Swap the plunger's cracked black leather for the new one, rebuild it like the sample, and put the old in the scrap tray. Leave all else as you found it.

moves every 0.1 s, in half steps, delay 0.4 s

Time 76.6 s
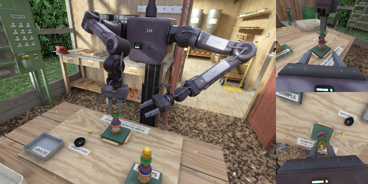C526 R479591390499600500400499495036e444499451 L512596399410533472470499595070e630523427

R498500502500392500500e518470502
R498498502500392500500
R500498502500390500500e508488502
R500498504498390500500e496500502
R500498504500392498500e498502500
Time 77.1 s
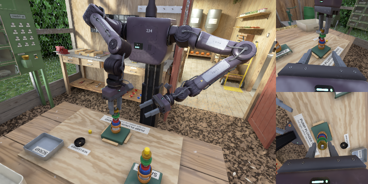C526 R479591390500600500451500413040e447492451 L512596399410533472470499595070e630523427

R498498502500392500500e500500500
R498500502500392500500e500502500
R500500504500390500500e502500500
R500498502500390500500e500500500
R500498502500392500500e500500500
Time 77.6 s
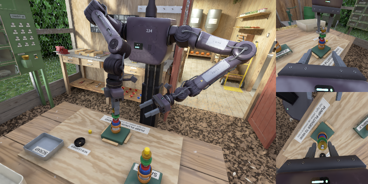C526 R479591390500600500550500414040e449488452 L512596399410533472470499595070e631523427

R500498502500392498500e500502500
R500500504500390498500e500502500
R498498502498390500500e500500500
R498498502498390500500e500504498
R500498504500392500500e500506498
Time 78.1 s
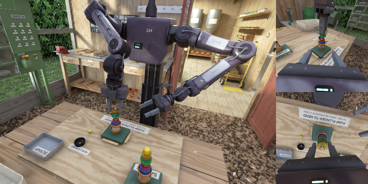C526 R479591390500600500600500500040e450488452 L512596399410533472470499595070e630523427

R500500504500392500500e504502498
R500498502500390500500e504502498
R500498502500390500500e504500498
R500500504500392500500
R500500504500392500500
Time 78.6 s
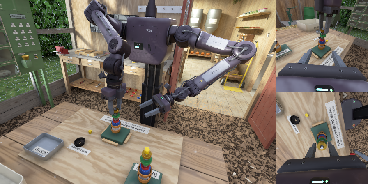C526 R479591390500600500550500587040e449488452 L512596399410533472470499595070e630523427

R498498502500396500480
R498496502500432500500
R500498504500470500500
R500500502500490500500
R496500504500498500500
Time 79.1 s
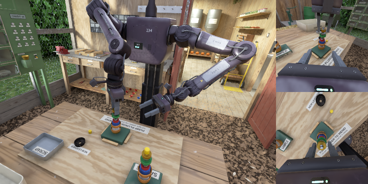C526 R479591389500600501450499587040e452485452 L512596399410533472470499595070e630523426

hold
hold
hold
hold
R498500504500548500500
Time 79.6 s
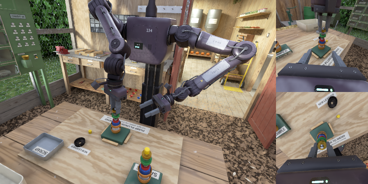C526 R480591389500600500431500572029e454483452 L512596399410533472470499595070e630523426

R498500504500594500500
R498500504500608500500
R498500504500610500500
R498500504500610500500
R498500504500608500500
R498500504500608500500
R498500506500610500500
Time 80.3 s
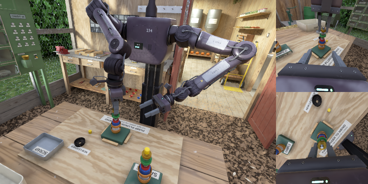C526 R480591389500600500480500598029e451487452 L512596399410533472470499595070e630523426

R498500506500610500500
R498500506500608500500
R498500506500610500500e494516500
R498500506500610500500e500502500
R498500506500608500500e502496500
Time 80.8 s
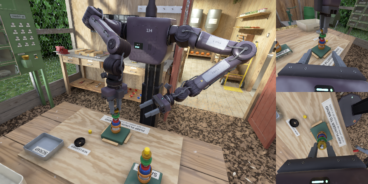C526 R480591389501600500575500566029e445495451 L512596399410533472470499595070e630523426

R498500506500608500500e502504498
R498500506500610500500e502504498
R500500506500610500500e504500498
R500500506500608500500e504502498
R500500506500608500500e504500498
